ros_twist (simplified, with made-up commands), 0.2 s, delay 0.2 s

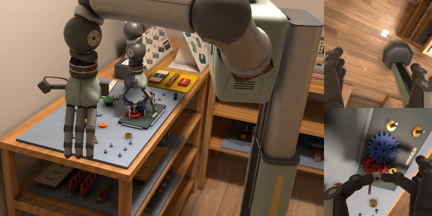R 372 -313 69, -2 0 -100, -100 -9 2, 12, tips 0 -17 128, 23 78 145, 0 13 130, -23 77 145. L 447 392 327, 0 0 -100, 0 -100 0, 126, tips 0 76 145, 23 -74 147, 0 -74 147, -23 -74 147. Base. Camera 292 1231 806, -2 -90 -43, -100 -1 6

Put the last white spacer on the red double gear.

right_twist: {linear: {x: 0.006, y: 0.001, z: -0.003}, angular: {x: 0.00, y: 0.00, z: 0.00}}
right_gripper: {position: 0.000}
right_thumb: {thumb_x: 0.000, thumb_y: 0.000, thumb_z: 0.000}
right_index: {index_x: 0.000, index_y: 0.000, index_z: 0.000}
right_middle: {middle_x: 0.000, middle_y: 0.000, middle_z: 0.000}
right_ring: {ring_x: 0.000, ring_y: 0.000, ring_z: 0.000}
left_twist: {linear: {x: 0.000, y: 0.000, z: 0.000}, angular: {x: 0.00, y: 0.00, z: 0.00}}
left_gripper: {position: 0.126}
left_thumb: {thumb_x: 0.000, thumb_y: 0.000, thumb_z: 0.000}
left_index: {index_x: 0.000, index_y: 0.000, index_z: 0.000}
left_middle: {middle_x: 0.000, middle_y: 0.000, middle_z: 0.000}
left_ring: {ring_x: 0.000, ring_y: 0.000, ring_z: 0.000}
cmd_vel: {linear: {x: 0.000, y: 0.000}, angular: {z: 0.00}}
